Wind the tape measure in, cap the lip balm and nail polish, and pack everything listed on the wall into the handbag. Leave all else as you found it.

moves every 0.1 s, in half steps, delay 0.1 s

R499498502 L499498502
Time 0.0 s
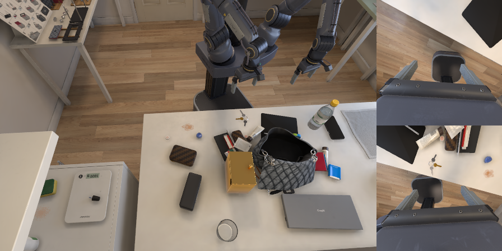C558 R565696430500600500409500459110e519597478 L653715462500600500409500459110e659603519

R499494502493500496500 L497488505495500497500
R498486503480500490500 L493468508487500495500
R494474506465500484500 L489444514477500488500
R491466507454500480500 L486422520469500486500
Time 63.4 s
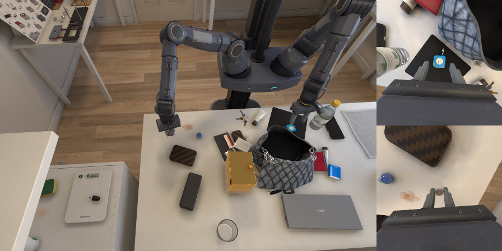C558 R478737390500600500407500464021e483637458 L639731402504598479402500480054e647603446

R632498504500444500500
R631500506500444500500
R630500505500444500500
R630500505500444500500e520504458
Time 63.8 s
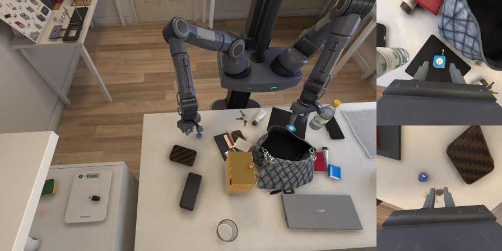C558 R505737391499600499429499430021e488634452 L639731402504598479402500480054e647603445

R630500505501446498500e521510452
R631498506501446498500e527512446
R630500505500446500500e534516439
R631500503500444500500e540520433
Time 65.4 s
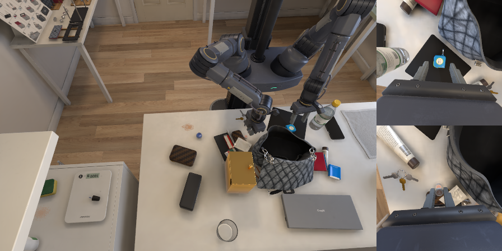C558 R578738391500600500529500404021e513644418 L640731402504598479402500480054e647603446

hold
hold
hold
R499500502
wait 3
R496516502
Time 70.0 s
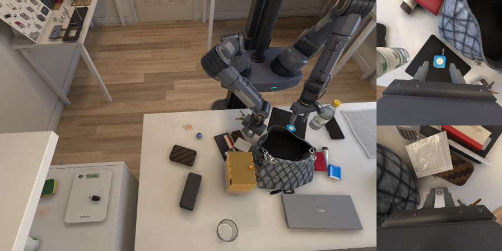C558 R580750393499600500436500577021e525639414 L640731402504598479402500480054e647603445

R498504503500522500500
R499504502500508500500
hold
hold
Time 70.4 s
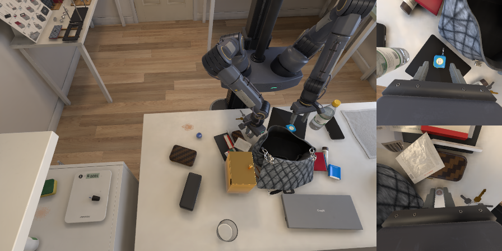C558 R580750393500600500447500585021e526639415 L640731402504598479402500480054e647603445

R501478503 L499500502500500500482
R501448503499492502500
R511414502493470500500e485454533 L501498503
R521396503489444498500e481450540 L499496502499502502500
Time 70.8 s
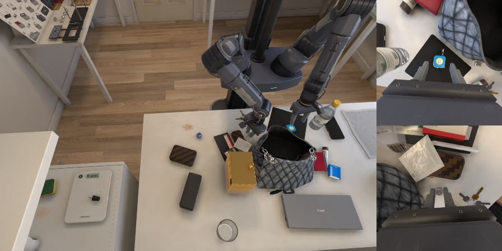C558 R580743393499600499444501583021e524633418 L639732402504598480402500480054e647603446

R528382503485422498500e476446548 L490486501490514501500
R533380503484410495500e472452551 L480472498481528500500
R535382504482402491500e463466550 L465452496467548501500
R536392503484398488500e457484542 L453438493459562503500
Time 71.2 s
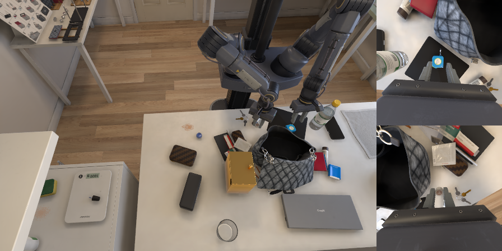C558 R586718393506599489408510538021e518623429 L637728402500595470400498494036e645599453

R536410503486398485500e452508525 L444430492454568507500
R536424503490400482500e453530505 L442428491452570514500e495482551
R537436501491398480500e458552484 L441426490453574521500e531486526
R537452501494400478500e471568466 L442428491457574526500e560494496
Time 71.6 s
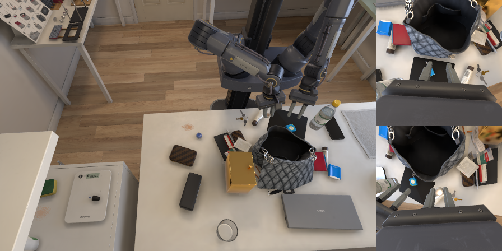C558 R593700394525596490408521466021e509627432 L625713400472580447410497544036e645595464

R534468502498406480500e485576454 L442426489460574532500e567504477
R528480503501420482500e502572450 L443426490464572537500e550514460
R521488503503442488500e512554461 L450438494472562535500
R514492504502460492500e514532473 L455454497478550529500
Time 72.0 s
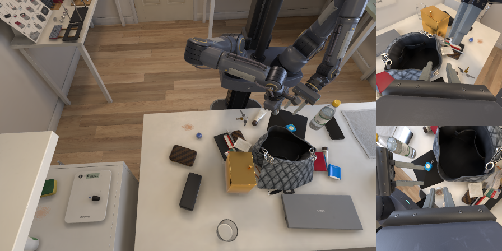C558 R599694394539592510449530419021e508641423 L613698398429554455445498584036e655597457

R507496504499480497500e509518485 L456480492487532518500
Re504508493 L454502487495516509500
R501500503500500500500 L455516485
L462516486499500502464
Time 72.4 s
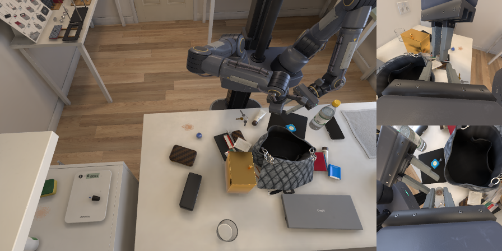C558 R601693394539591515461531414021e509643421 L603695395416542467464500593036e651601449

L476510493
hold
hold
hold
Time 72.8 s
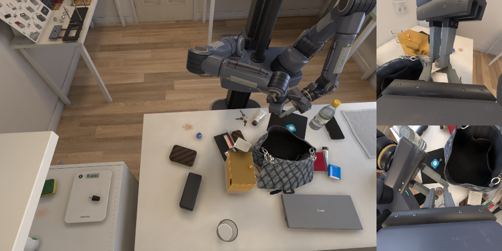C558 R601693394539591516461532414021e509644421 L599697394415542467463500593027e649602447

hold
hold
hold
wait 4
R500500500505514503500
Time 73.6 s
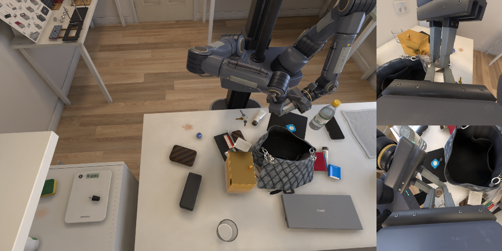C558 R601693394539591516461532414021e509644421 L599697394415542467463500593019e649602447

R500500500513532505500
R500500500522554511500
R500500500528568512500
R500500500533582515500e508466514
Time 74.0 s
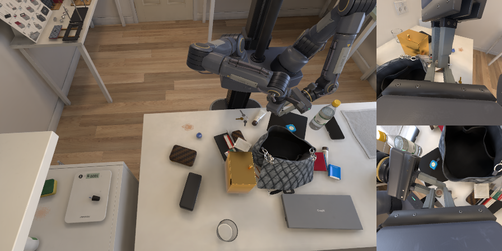C558 R601693394539591516433540437021e510638423 L599697394415542467464500593019e649602447

R497500501537588515500
R499500502539592516500
R499500502539592516500e516462516
R499500502535586516500
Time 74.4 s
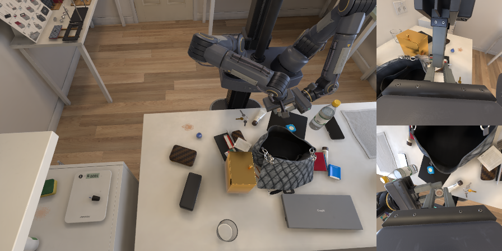C558 R600694394539591516408539502021e512630427 L599697394415542467464499593019e649602447

R499500502531574514500
R499500502524558510500
R501500503516540507500
R501500503509520505500
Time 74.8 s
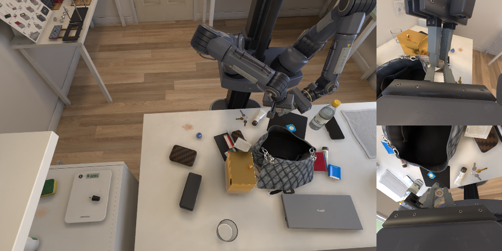C558 R600694394539591515416528545021e515625429 L599697394415542467464500593019e649602447

R501498503503508502500e499504497
hold
hold
L499498502500498500531
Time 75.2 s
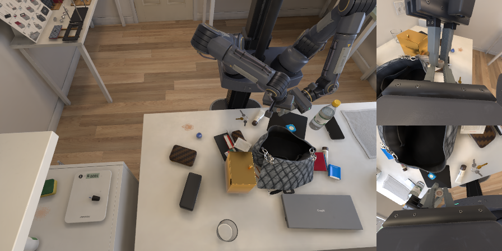C558 R600694394539591516417527548021e515625429 L599697394415542467464499593019e649602447

hold
hold
hold
hold
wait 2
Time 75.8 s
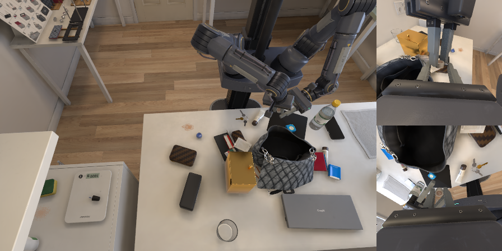C558 R600694394539591516417527549021e515625429 L599697394415542467463499593050e649602447

hold
L505496503
R501500503500498500500 L526486511
R502502504 L549470520
R511518509497500505500 L568442519
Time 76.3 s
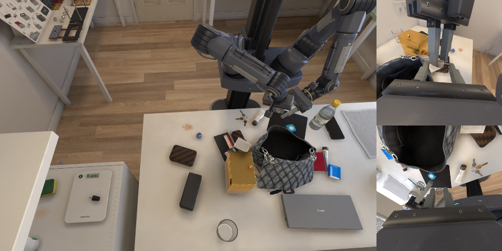C558 R600694394539591516417527548021e515625429 L602695395415542467463500593050e653600451

R519540518496502511500 L580418515
R534566529491502518500 L593416504
R541586536490502524500e566500467 L606426494e552488561
R545594538489502526500e584504461 L615454480e529500517
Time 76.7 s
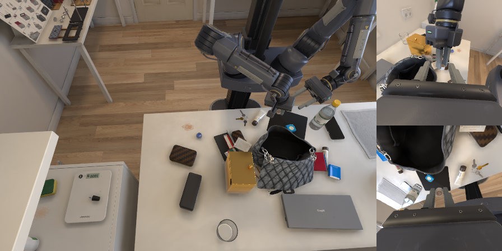C558 R605704398530595512415521548021e524625424 L620680397415542466463500593050e667595467

R545598538489504526500e598506461 L613476474e515508483
R546598539489504526500e612510464 L595488477e508510467
R545594538489504526500e619518468 L565492485
R539592537488502523500e614526473 L532496493
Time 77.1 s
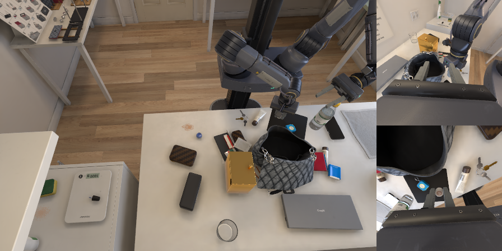C558 R615725405511599505413507549021e546627416 L641675392415542467463499593050e670596463

R529588529491502518500 L510498499
R516576516
R505564508498500503500
R499546502
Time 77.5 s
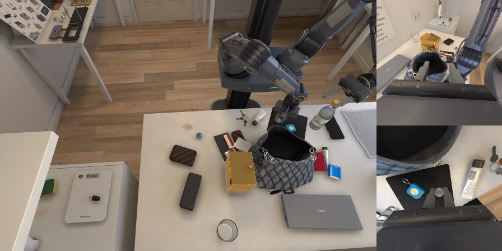C558 R621743410500600500413500550021e562634412 L644675391415542467463499593050e670596462

R499534502500500500511
R499518502
hold
hold
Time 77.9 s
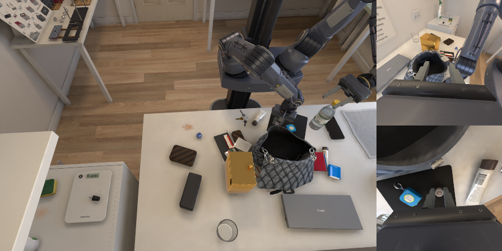C558 R621749410499600500413499550021e564637411 L644675391415542467463499593050e670596462

hold
hold
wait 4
R497498501 L496498502
hold
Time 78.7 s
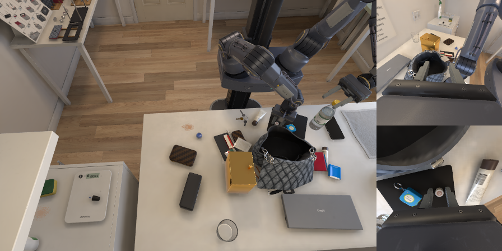C558 R621749410499600500413499550032e564637411 L644675391415542467463499593050e670596462

hold
L497498501
hold
R497494501
R497470501e485488505
R492444505500500500506e470472512
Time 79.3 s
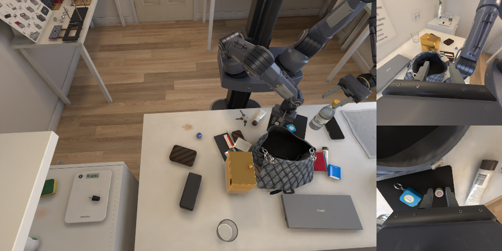C558 R620748410499600500413499550032e563635412 L644675391415542467463499593050e670596462

R461430514504498498500
R424434527509494496500
R393450534512490496500
R379466539515488495500e374470536
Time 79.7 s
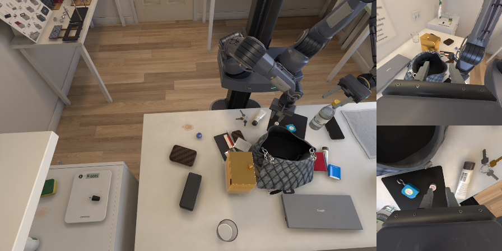C558 R610735413501600504412499547037e546626417 L644675391415542467463499593050e670596463

R372474543517488494500e368478545
R372474543517488494500e374480560
R372474543515488495500e383478575
R375474542515488495500e395478586
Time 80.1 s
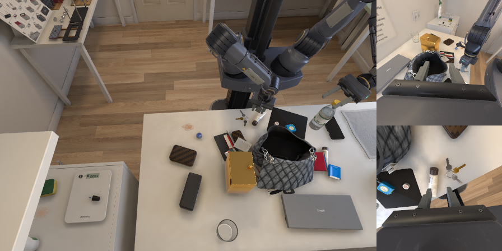C558 R584729422505599515408499539038e519621431 L643675391415542467463499593050e670596462

R376474540515488495500e411476594
R376474540516488496500e430474602
R372472543516488496500e445472607
R375472542516488496500
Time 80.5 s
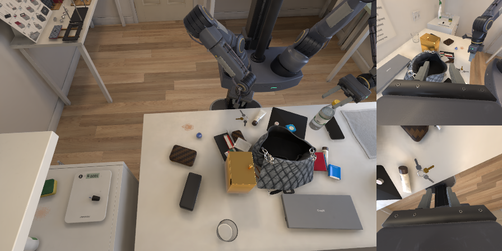C558 R558724431507596526405499531038e504615453 L643675391415542467463499593050e670597462

R376472540516488496500
R374474539516488496500
R370474542515488498500
R372474543514488499500e506484552
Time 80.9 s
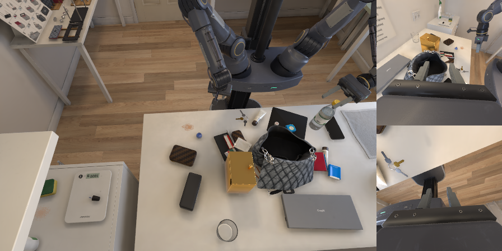C558 R532718440509592537403500523038e504608470 L643675391415542467463499593050e669596462

R370472542516488500500
R370474542516488500500
R370474542516488500500
R370474542516486500500
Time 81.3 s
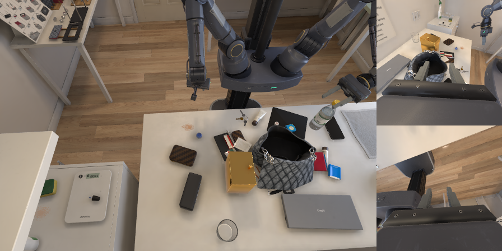C558 R505713449506588548401499515038e504607477 L643675391415542467463499593050e669596462

R371472540518486501500
R370472542518488501500e471520506
R369474540518488501500e466526506
R370474542516486500500 L501500503
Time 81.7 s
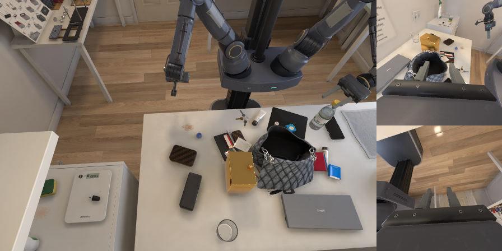C558 R479707458503581559400499506038e500610479 L643674391415542467463499593050e669596462

R374474539516486500500
R380474538516488500500
R404482529513490501500
R432486520508492502500
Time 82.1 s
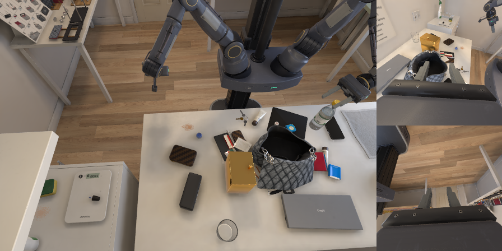C558 R454702466499574567400500498038e494616478 L643675391415542467463499593050e669596462

R463492511
R488496504502498501500
hold
hold
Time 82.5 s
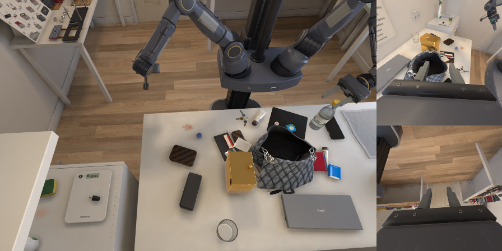C558 R447700468497572569400500495038e493617478 L643675391415542467463499593050e669596462

hold
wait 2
R503500502
hold
R503498502
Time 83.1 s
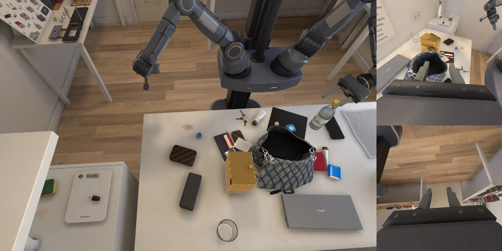C558 R447701468497572569400500495038e493617477 L643675391415542467463499593050e669596462

hold
hold
B499499502
B496496507
B492491514
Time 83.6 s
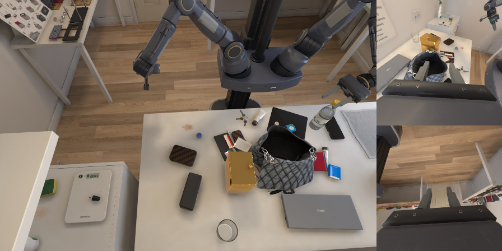C558 R447700467496572569400500494038e492617477 L644675391416542466462499593050e669596463

B487485522
B482480530
B478476537
B474471546
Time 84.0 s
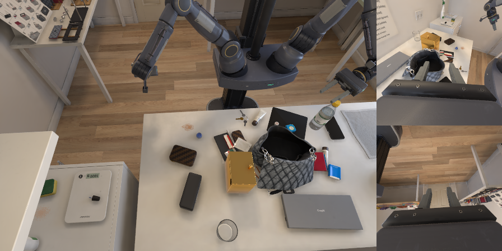C558 R443700461490572569401500486038e487617475 L645675402419542459455499589050e664596476

B471467552
B467462557
B464458563
B461454569
